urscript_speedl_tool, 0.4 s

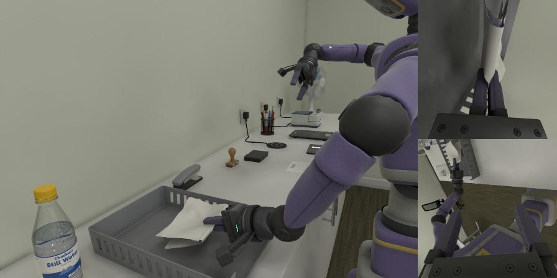R 301 75 951, -46 71 -54, 46 71 53, 68. L -10 325 535, -78 30 54, -25 -95 17, 2. Camera 387, -1 24 97, 100 4 0

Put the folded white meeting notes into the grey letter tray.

speedl(in_tool([-0.001, 0.001, 0.000, -0.01, 0.00, 0.01]), a=5) # right
rq_move(1) # right
speedl(in_tool([0.005, -0.079, 0.032, 0.22, 0.00, 0.00]), a=5) # left
rq_move(254) # left
